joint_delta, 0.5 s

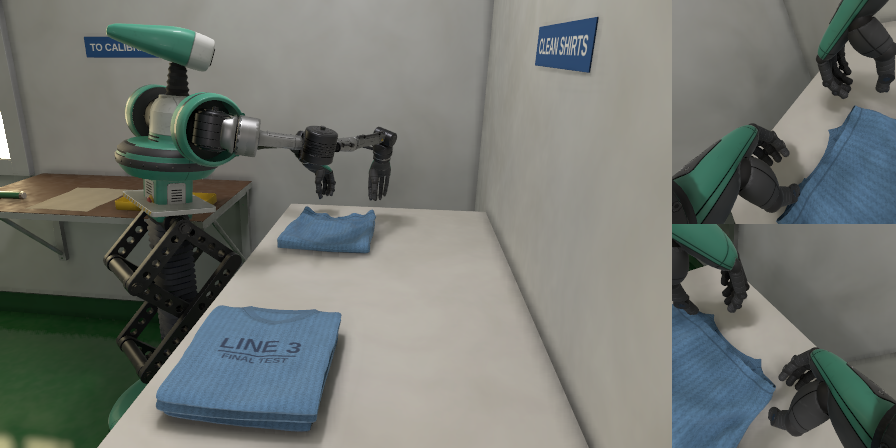R joints 83 28 -76 47 91 -75 -36, 627 -209 99, -23 -20 -95, 56 77 -30, 39, tips 15 20 124, 21 74 125, 4 74 125, -13 75 121, -28 77 109. L joints 69 11 -76 90 29 -92 91, 526 -62 93, -1 -13 -99, -95 -31 5, 40, tips 15 -19 125, 21 -74 125, 4 -74 125, -13 -75 122, -28 -77 109. Torso joints 264. Base. Camera -531 -1499 589, 58 75 -32, 79 -61 0

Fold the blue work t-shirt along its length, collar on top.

R504427487397491476497501t500500500i500500500m500500500r500500500l500500500 L464517567511579444546500t501499499i500500500m500500500r500500500l500500500 B500500500
